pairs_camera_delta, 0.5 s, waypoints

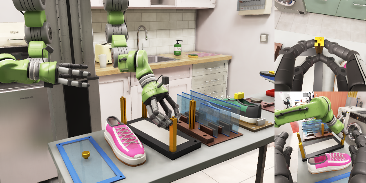R -184 -58 872, 96 7 27, 25 25 -94, 126, tips 18 -74 147, 18 74 147, -18 74 147, -18 -74 147. L 106 106 829, 42 86 -30, -80 18 -58, 10, tips 19 11 145, 18 -15 145, -18 -4 146, -18 5 146. Base. Camera 448, -2 -96 -27

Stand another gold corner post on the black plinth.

R: position x=+2 y=+0 z=+0 rotation rx=+0.2 ry=+0.2 rz=-0.4 thumb thumb_x=+0 thumb_y=+0 thumb_z=+0 index index_x=+0 index_y=+0 index_z=+0 middle middle_x=+0 middle_y=+0 middle_z=+0 ring ring_x=+0 ring_y=+0 ring_z=+0 | L: position x=+0 y=+2 z=+1 rotation rx=+1.1 ry=+0.6 rz=+0.9 grip=-10 thumb thumb_x=+0 thumb_y=-27 thumb_z=-17 index index_x=+0 index_y=+41 index_z=-26 middle middle_x=+0 middle_y=+40 middle_z=-32 ring ring_x=+0 ring_y=-40 ring_z=-32 | base forward=+0 left=+0 turn_left=+0.0
